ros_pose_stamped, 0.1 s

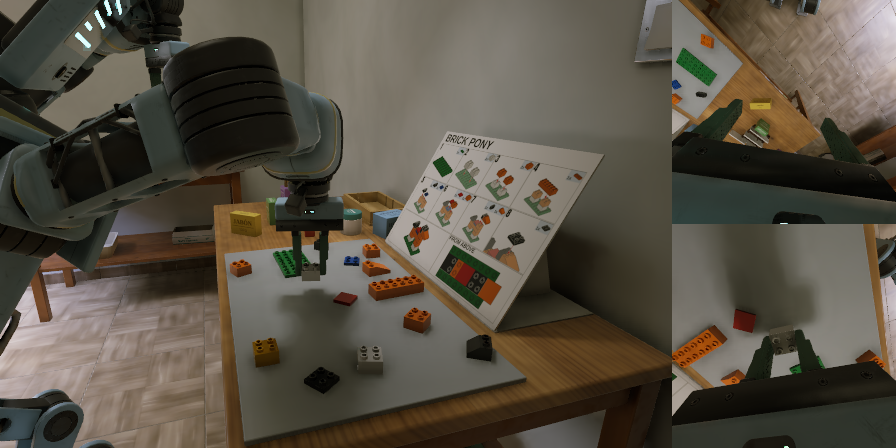R 450 -392 60, -1 -1 -100, -67 74 0, 31. L 478 52 334, 0 0 -100, 0 100 0, 110. Base. Camera -32 -850 347, 73 61 -30, 64 -77 0
right_pose: {position: {x: 0.4500, y: -0.3920, z: 0.0604}, orientation: {x: 0.362, y: -0.932, z: 0.002, w: 0.007}}
right_gripper: {position: 0.0306}
left_pose: {position: {x: 0.4776, y: 0.0518, z: 0.3343}, orientation: {x: 0.000, y: 1.000, z: 0.000, w: 0.000}}
left_gripper: {position: 0.1100}
base: {forward: 0.0000, left: 0.0000, turn_left: 0.000}

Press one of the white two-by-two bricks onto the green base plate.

right_pose: {position: {x: 0.4789, y: -0.3483, z: 0.0554}, orientation: {x: 0.422, y: -0.907, z: -0.001, w: 0.002}}
right_gripper: {position: 0.0192}
left_pose: {position: {x: 0.4777, y: 0.0518, z: 0.3343}, orientation: {x: 0.000, y: 1.000, z: 0.000, w: 0.000}}
